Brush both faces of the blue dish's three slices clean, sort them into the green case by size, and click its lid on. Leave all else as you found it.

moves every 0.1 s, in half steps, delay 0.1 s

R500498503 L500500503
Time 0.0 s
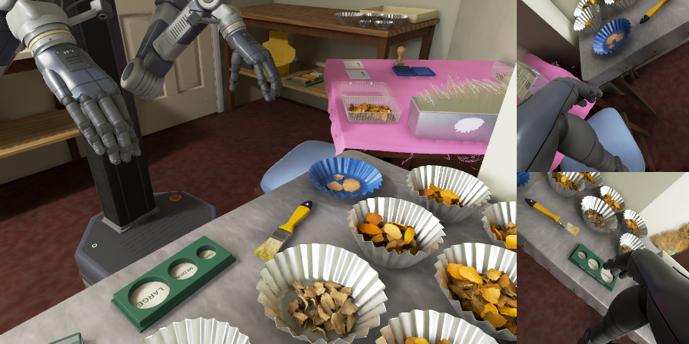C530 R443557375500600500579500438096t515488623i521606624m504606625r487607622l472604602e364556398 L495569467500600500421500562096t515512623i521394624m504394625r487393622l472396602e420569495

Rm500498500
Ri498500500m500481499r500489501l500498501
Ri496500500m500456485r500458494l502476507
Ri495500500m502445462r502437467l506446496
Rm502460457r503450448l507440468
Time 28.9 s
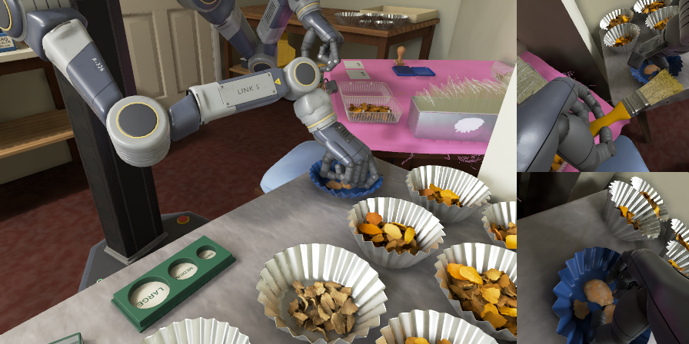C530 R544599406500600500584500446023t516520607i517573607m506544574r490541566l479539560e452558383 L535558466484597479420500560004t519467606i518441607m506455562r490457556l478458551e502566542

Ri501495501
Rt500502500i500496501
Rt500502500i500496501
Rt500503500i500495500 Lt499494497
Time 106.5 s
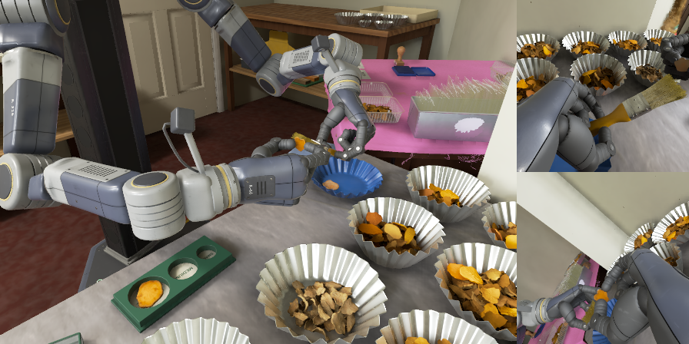C530 R518558374546496589589499454005t518533606i518560608m507545564r490542558l478541552e405578380 L533578395445570454435499576004t518467606i518442608m506455562r490457556l478458551e511570504

R504486502515504494500 L504500492488504511500
R503492500508502497500 L502498496494502505500
hold
L498500501
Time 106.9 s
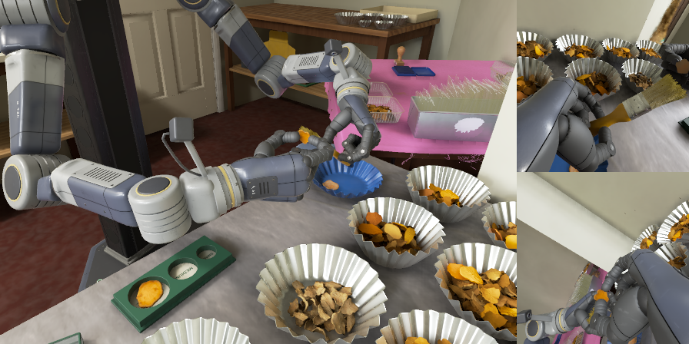C530 R519556374547488587588500452005t518533606i518560608m507545564r490542558l478541552e406579382 L534578393441565451437500577004t518467606i518442608m506455562r490457556l478458551e511570503

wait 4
L496500501
hold
hold
hold
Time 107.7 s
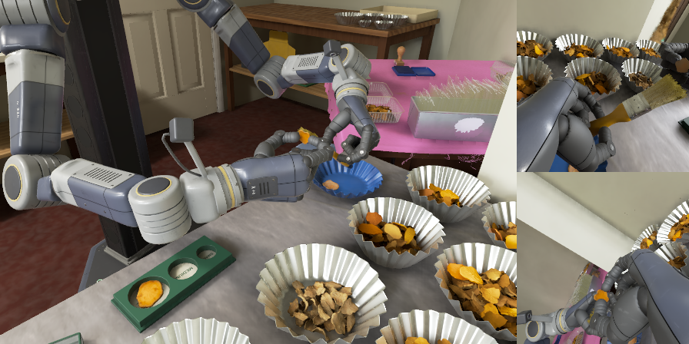C530 R519556374547488587588500452005t518533606i518560608m507545564r490542558l478541552e406579382 L534578393441565451436500577004t518467606i518442608m506455562r490457556l478458551e510571503

L496490498e510492500
L491480492
L488472487
L485468483
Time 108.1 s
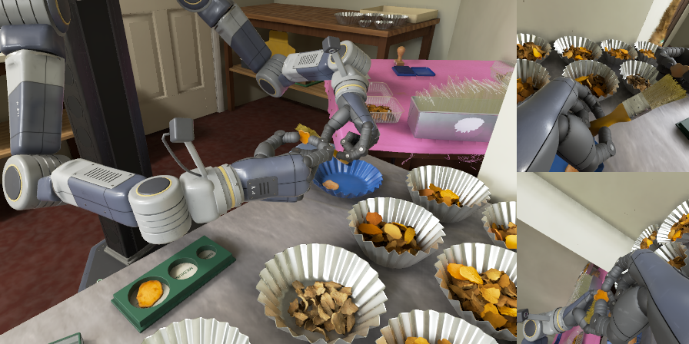C530 R519556374547488587588500452005t518533606i518560608m507545564r490542558l478541552e406579381 L532574391441565451436500577004t518467606i518442608m506455562r490457556l478458551e512569503

L487480482
L489498481
L485514483
L481524487
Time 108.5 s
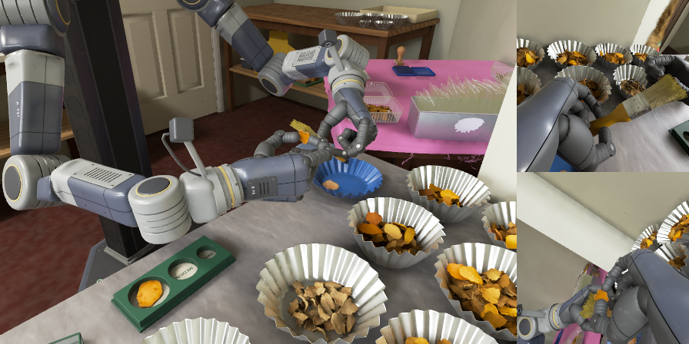C530 R519556374547488587588500452005t518533606i518560608m507545564r490542558l478541552e406579381 L529574387441565452437500577004t518467606i518442608m506455562r490457556l478458551e513568500

L488518494
L500506497
L510500497
L510500497
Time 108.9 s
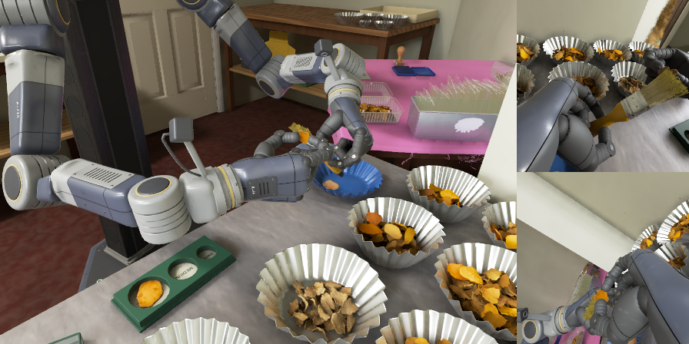C530 R519556374547488587588500452005t518533606i518560608m507545564r490542558l478541552e406579381 L529576386441565451437500577003t518467606i518441608m506455562r490457556l478458551e512569499

L501500502
L489498506
L483500507
L485500506
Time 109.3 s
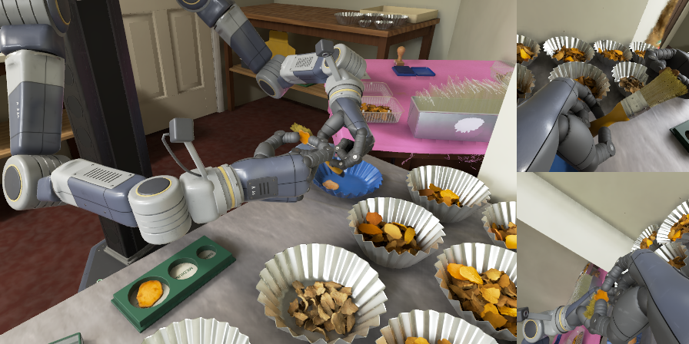C530 R519556374547488587588500452005t518533606i518560608m507545564r490542558l478541552e406579381 L528576386441565451436500577004t518467606i518441608m506455562r490457556l478458551e511570500

L497500502
L509500498
L514500495
L512498496
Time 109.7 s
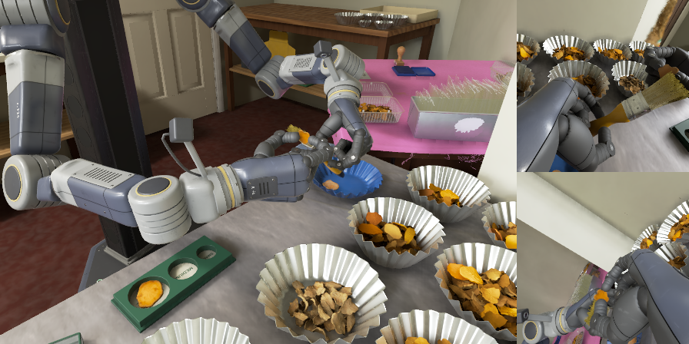C530 R519556374547488587588500452005t518533606i518560608m507545564r490542558l478541552e406579381 L529577386441565451437500577003t517467606i518441608m506455562r490457556l478458551e512569499

L503500500t501492497i502509495
L489500506t501490496i502511494
L483500507t502491496i502510494
L485500506t501494498i501508496
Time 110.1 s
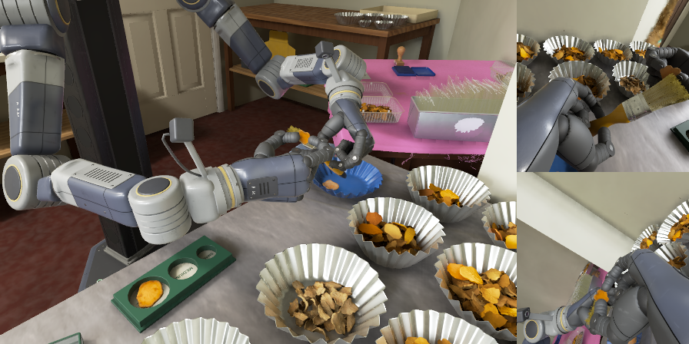C530 R519556374547488587588500452005t518533606i518560608m507545564r490542558l478541552e406579381 L528577386441565451436500577003t517467606i519442608m506455562r490457556l478458551e511570500

L497500502
L509500498
L514498495t501493497e514488495
L512498496e512488496
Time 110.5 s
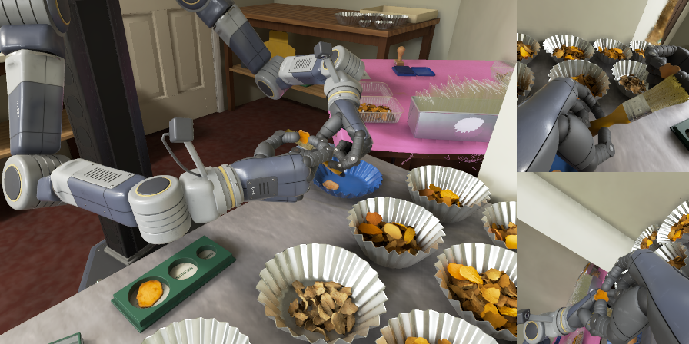C530 R519556374547488587588500452005t518533606i518560608m507545564r490542558l478541552e406579381 L529577386441565451437500577004t517467607i518442608m506455562r490457556l478458551e512569499

L501500502
L489500506
L483500507
Rt499502499i501495497 L484500509
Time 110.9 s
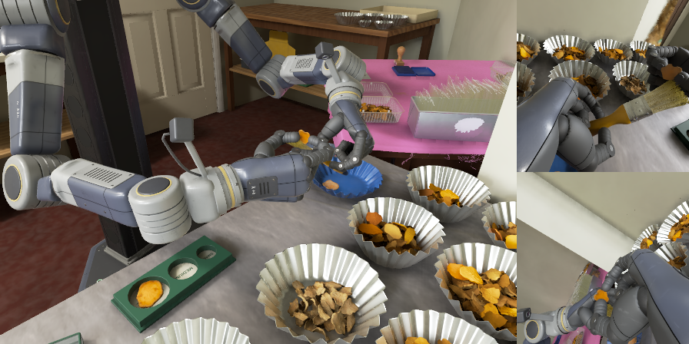C530 R519556374547488587588500452005t518533606i518560608m507545564r490542558l478541552e406579382 L528577386441565451436500577004t517467607i518442608m506455562r490457556l478458551e511570500

L497498510
L512496513
L522500523
L523508531
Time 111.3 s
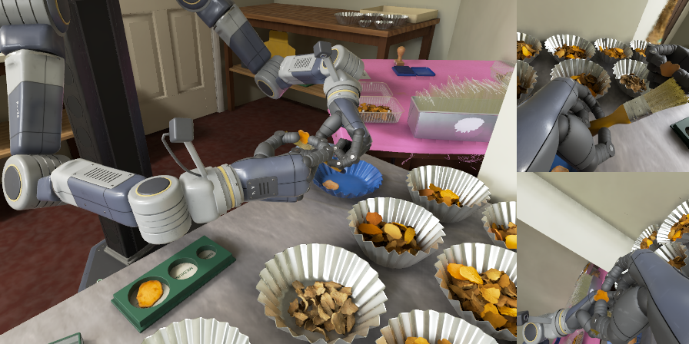C530 R519556374547488587588500452005t517532606i518560608m507545564r490542558l478541552e406579382 L530577389441565451436500577004t517467607i518442608m506455562r490457556l478458551e511570502

L516514528
L507514520
L503508510
hold
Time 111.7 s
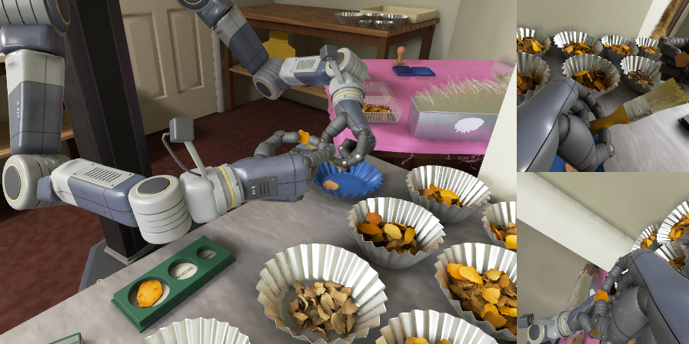C530 R519556374547488587588500452005t517532606i518560608m507545564r490542558l478541552e406579382 L532580394441565451436500577004t517467607i518442608m506455562r490457556l478458551e509572504

hold
hold
L498488497
L496476491
L495462484
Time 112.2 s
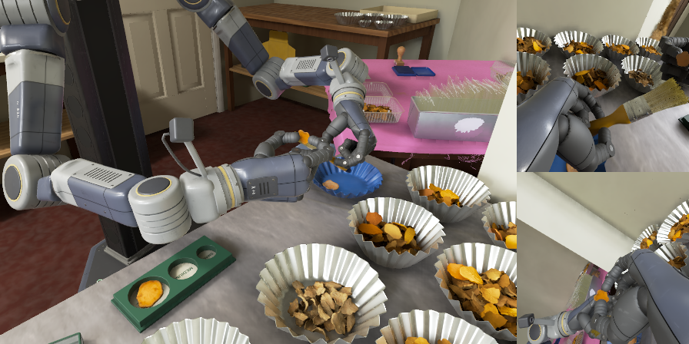C530 R519556374547488587588500452005t517532606i518560608m507545564r490542558l478541552e406579381 L532578392441565451436500577004t517467607i518442608m506455562r490457556l478458551e510571503

L495458479t502493496i501507496
L493472478
L490494480e511490487
L483512483e501500494
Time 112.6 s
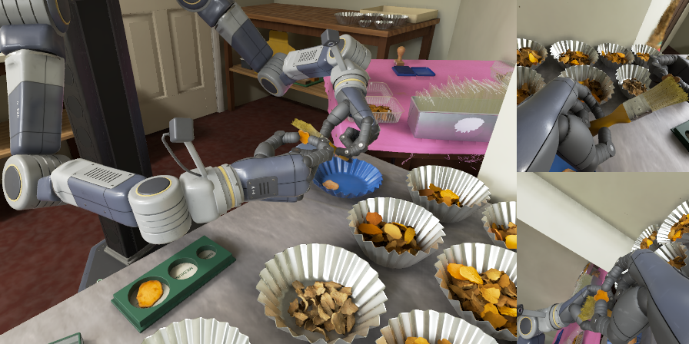C530 R519556374547488587588500452005t517532606i518560608m507545564r490542558l478541552e406579381 L531572388441565452437500577004t518467606i518442608m506455562r490457556l478458551e514567500

L479524488
L488518494
L500508497
L509502496
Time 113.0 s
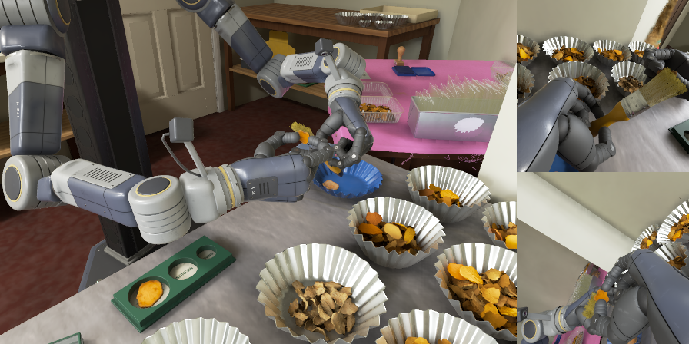C530 R519556374547488587588500452005t517532606i518560608m507545564r490542558l478541552e406579381 L529576386441565451437500577004t518467606i518442608m506455562r490457556l478458551e513569499

L512500496
L501500502
L489500506t501493497
L484500509
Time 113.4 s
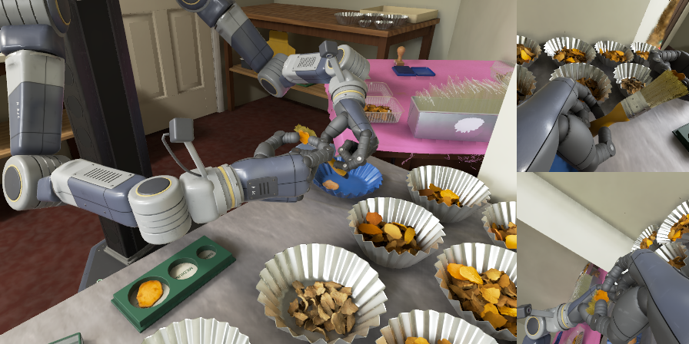C530 R519556374547488587588500452005t517532607i518560608m507545564r490542558l478541552e406579381 L530577385441565451436500577004t518467606i518442608m506455562r490457556l478458551e513569499

L486500508
L497502502
L508502497
L514500495
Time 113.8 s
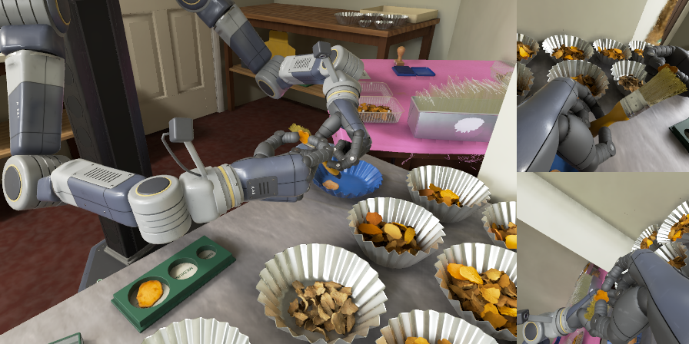C530 R519556374547488587588500452005t517532607i518560608m507545564r490542558l478541552e406579381 L529577386441565451436500577004t518467606i518442608m506455562r490457556l478458551e512569499

L512500496
L509498506t501492497i501508496
L507496520t502491496i502509495
L508500531t501493497i501507496
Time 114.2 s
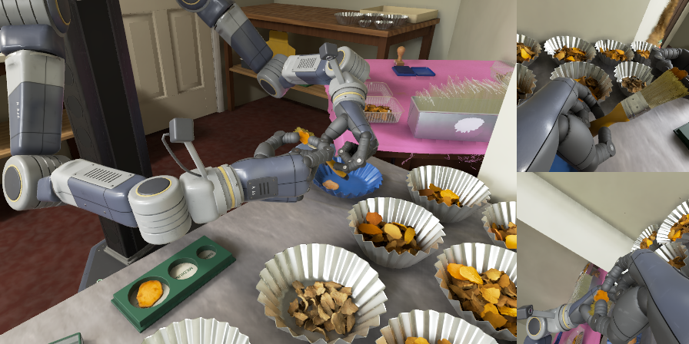C530 R519556374547488587588500452005t517532607i518560608m507545564r490542558l478541552e406579381 L531577387441565451436500577004t518467606i518442608m506455562r490457556l478458551e512569500

L511508534
L510514530
L507514520
hold
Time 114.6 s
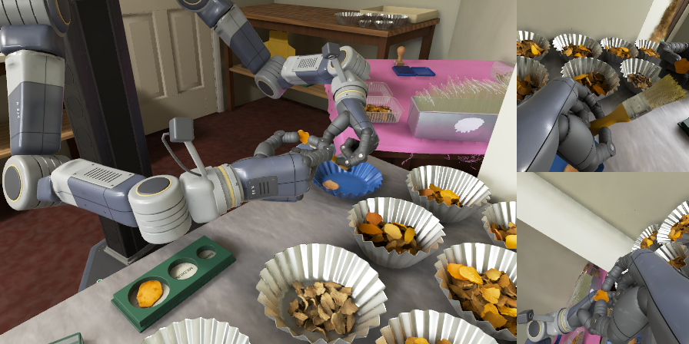C530 R519556374547488587588500452005t517532607i518560608m507545564r490542558l478541552e406579381 L533579392441565451436500577004t518467606i518442608m506455562r490457556l478458551e510571503

L500502503
hold
hold
R493502500496500501500 L500494517503498498500
R488506497489500506500 L500486537505496494500e499500526
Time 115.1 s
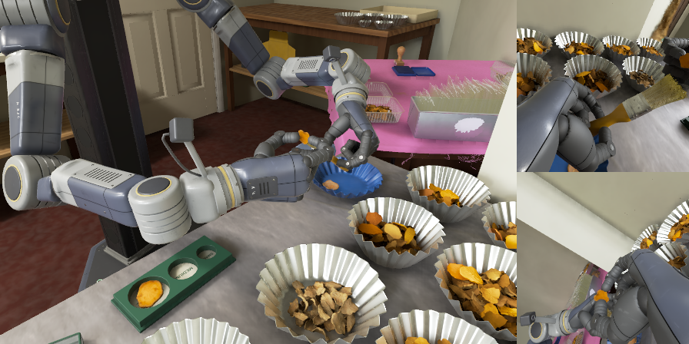C530 R519556374547488587588500452005t517532607i518560608m507545564r490542558l478541552e406579381 L534580393441565452436500577004t518467606i518442608m506455562r490457556l478458551e510571504

R482508493482500509500 L498478561510494490500e495502541
R477512489475498513500e481484474 L496472582512494486500t501492496i502508496e490506547
R473516487471498514500e479482471 L497468594515492484500t501490495i502509495e485506551
R471516487469498515500 L498466598517492483500t501489494i502511494e487502549
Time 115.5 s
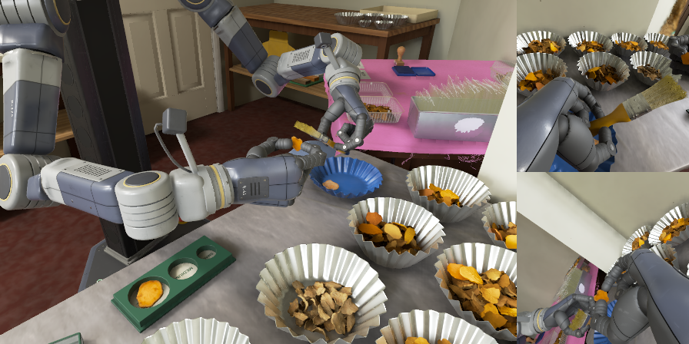C530 R514560372547506588588500453005t517532607i518560608m507545564r490542558l478541552e402577377 L534576408450573454433500574004t518467606i519442608m506455562r490457556l478458551e507573515

R471516487467498517500 L498466601517492483500t502488494i502512493e488500548
R472518486467498517500 L499468603518492484500t502486493i503513492
R472518486467498517500 L499466603520492483500t502485492i503515491
R472518489467498517500 L498466601520492483500i503514492
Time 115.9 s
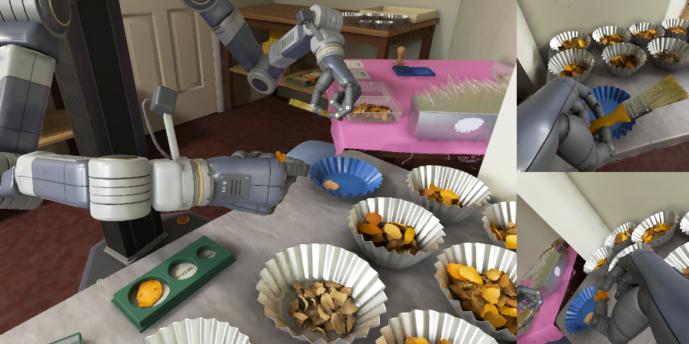C530 R508565368544532584589499454005t517532607i518560608m507545564r490542558l478541552e397573373 L534569430463585461427500569003t518466606i518442607m506455562r490457556l478458551e504573525

R472518489469498515500 L499466600519492486500
R472518489469498515500 L499466600519492486500e500480547
R473518487467498517500 L498468596519492486500e500478547
R474518489467496517500 L498472588518492487500e498480541
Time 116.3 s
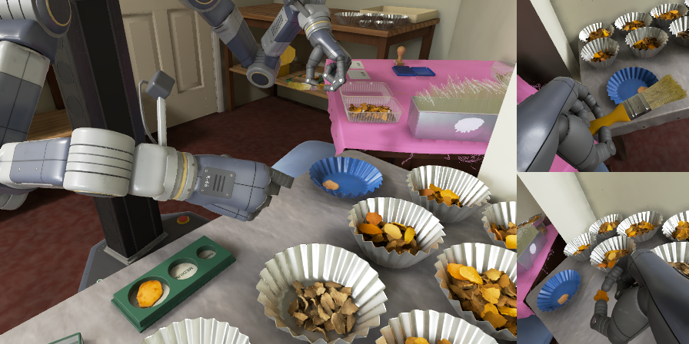C530 R502570365537556574590499455005t517532607i518560608m507545564r490542558l478541552e393570370 L535562452477593471422500563003t518466606i518442607m506455562r490457556l478458551e503570535

R473518490469496515500 L498478568514494489500
R473518490469498515500 L499486546510498493500
R472520489467498517500e479482485 L499492523505500496500t501487494i502513493
R472520489466498515500e481482487 Lt501492497i502509496
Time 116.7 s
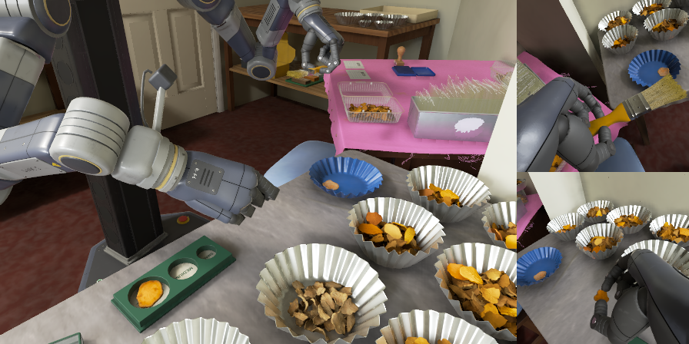C530 R496575362528576558590500457005t517532607i518560608m507545564r490542558l478541552e389566367 L535558466484596479420500560003t518466606i519442607m506455562r490457556l478458551e502568539

R473520490468498514500e483486490 L498498501t501494498i499507497
R473520490469498515500 Li495507496
R473520490469498515500 Li499507496
R474520492468498514500
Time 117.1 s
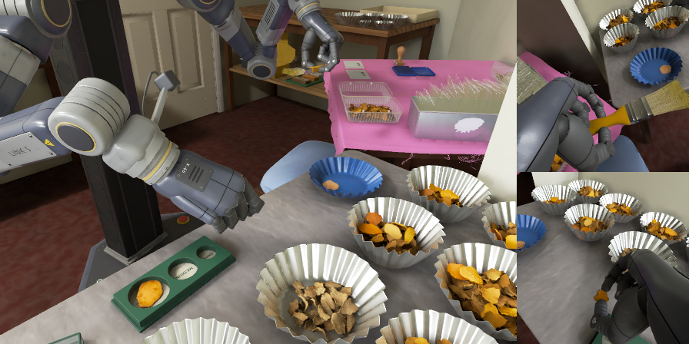C530 R490581358517591538591500459005t517532607i518560608m507545564r490542558l478541552e385563365 L535558466485597479420500560003t518467607i519442608m506455562r490457556l478458551e502568540

R474522492466498515500
R473522490466498515500
R474520492471498514500t501503498i501496498
R477518492474498512500e489492498
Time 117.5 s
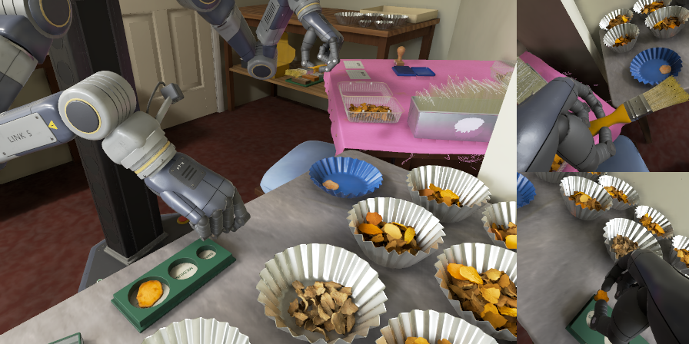C530 R484586355506599514592500460005t517532607i518560608m507545564r490542558l478541552e382562365 L535558466485597479420500560004t518467607i519442608m506455562r490457556l478458551e502568540

R482514493479498508500e490492497
R488508497485500506500
R494504499492500503500
R498500501
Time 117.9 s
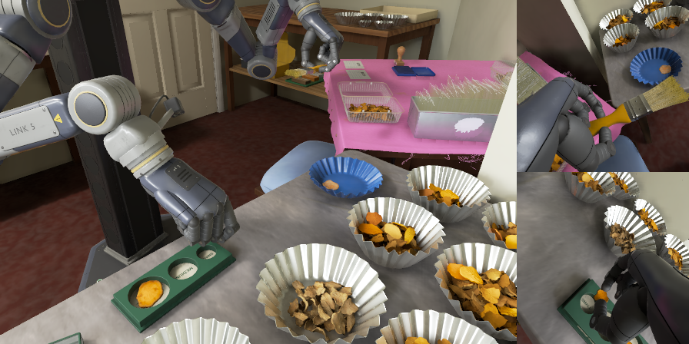C530 R480589353500600500592500461005t518532606i519560608m507545564r490542558l478541552e381562365 L535558466485597479420500560004t518467607i519442608m506455562r490457556l478458551e502568540

hold
hold
R498508501
R498518501
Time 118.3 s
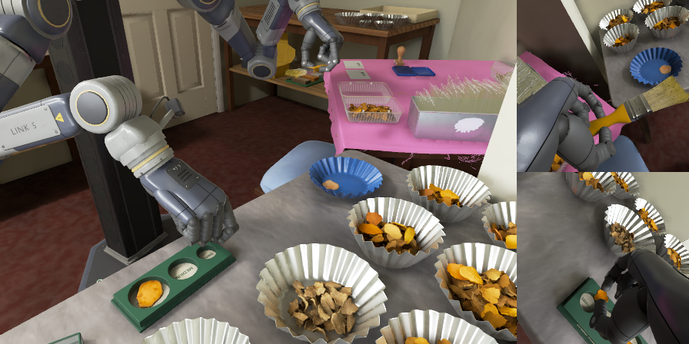C530 R480590353500600500592500461005t518532606i519560608m507545564r490542558l478541552e381562365 L535558466485597479420500560004t518467607i519442608m506455562r490457556l478458551e502568540

R498526501
R498528501
R498524501
R498516501i500497499
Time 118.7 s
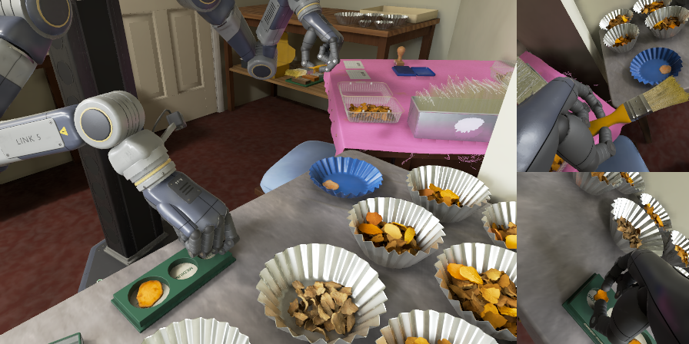C530 R480596353500600500592500461005t518532606i519560608m507545564r490542558l478541552e380565368 L535558466485597479420500560004t518467607i519442608m506455562r490457556l478458551e502568540

R498508501t500501500i500499500
Rt500499500i500501500 Lt502493496i500507496
Rt500497500i500502500
Rt500496500i500504500
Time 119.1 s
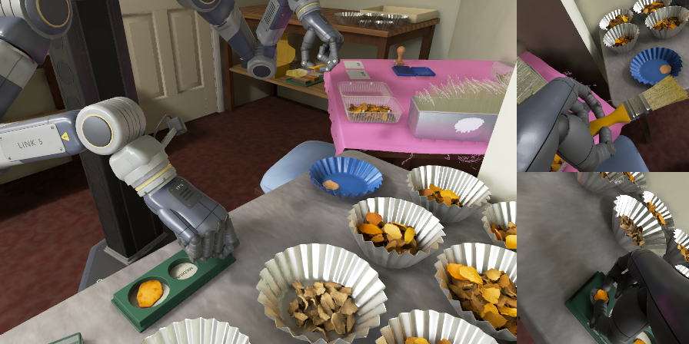C530 R480597353500600500592500461007t518530606i518561607m507545564r490542558l478541552e380565369 L535558466485597479420500560004t519467606i518442608m506455562r490457556l478458551e502568540

Rt500495500i500505500
Ri499506500m500499504r500500503l500498502
Rt499498500i498506500m500500506r500500504l500499504
R500496500m500500506r500499503
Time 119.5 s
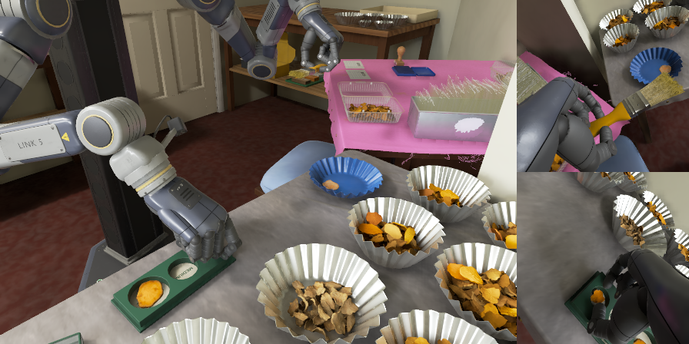C530 R480597353500600500592500461014t518527606i518567607m507544568r490542560l478540555e380565369 L535558466485597479420500560004t519467606i518442608m506455562r490457556l478458551e502568540

R500482500i499503501m500500505r500500502l500500503
R502468503t499495500i499505500m500499504r500500502
R516462515500494500500t498489503i498512503l500500502
R539466529500488500500t497484511i498518515r500500502e539476466
